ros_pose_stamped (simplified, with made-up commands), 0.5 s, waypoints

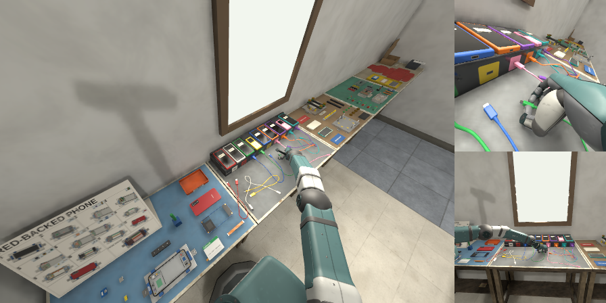R 680 519 -5, -7 36 -93, 98 21 1, 1, tips 19 34 106, 19 57 107, 7 44 66. Base. Head 52 50. Camera -12 235 825, 40 51 -77, 79 -62 0
pose: {position: {x: 0.6796, y: 0.5193, z: -0.0049}, orientation: {x: -0.616, y: -0.766, z: -0.120, w: 0.141}}
gripper: {position: 0.0013}
thumb: {thumb_x: 0.0192, thumb_y: 0.0343, thumb_z: 0.1056}
index: {index_x: 0.0188, index_y: 0.0574, index_z: 0.1069}
middle: {middle_x: 0.0066, middle_y: 0.0437, middle_z: 0.0662}
base: {forward: 0.0000, left: 0.0000, turn_left: 0.000}
head: {pan: 0.908, tilt: 0.873}

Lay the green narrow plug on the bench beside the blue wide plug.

pose: {position: {x: 0.6622, y: 0.4871, z: 0.0545}, orientation: {x: -0.637, y: -0.744, z: -0.129, w: 0.153}}
gripper: {position: 0.0000}
thumb: {thumb_x: 0.0182, thumb_y: 0.0387, thumb_z: 0.1038}
index: {index_x: 0.0192, index_y: 0.0518, index_z: 0.1052}
middle: {middle_x: 0.0066, middle_y: 0.0436, middle_z: 0.0697}
base: {forward: -0.0001, left: 0.0000, turn_left: 0.000}
